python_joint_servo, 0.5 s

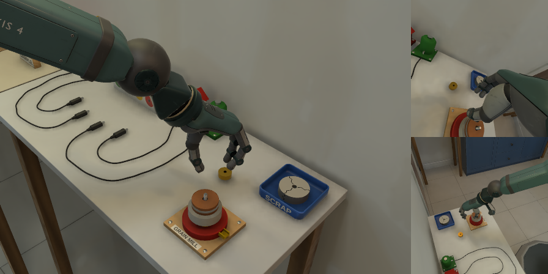R joints -3 24 97 21 0, 667 46 105, 0 0 -100, 100 5 0, 37, tips 16 21 124, 24 73 125, 6 73 125. Torso joints 491. Base. Camera 510 -467 577, 21 76 -61, 97 -25 2
arm.servo_j([-0.051, 0.426, 1.699, 0.372, -0.001])
arm.gripper.move(0.037)
arm.move_thumb(0.016, 0.021, 0.124)
arm.move_index(0.024, 0.073, 0.125)
arm.move_middle(0.006, 0.073, 0.125)
torso.move(0.491)
base.move(0.000, 0.000, 0.000)

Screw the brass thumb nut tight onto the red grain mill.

arm.servo_j([-0.143, 0.615, 1.538, 0.346, -0.001])
arm.gripper.move(0.035)
arm.move_thumb(0.015, 0.022, 0.125)
arm.move_index(0.024, 0.072, 0.126)
arm.move_middle(0.006, 0.072, 0.125)
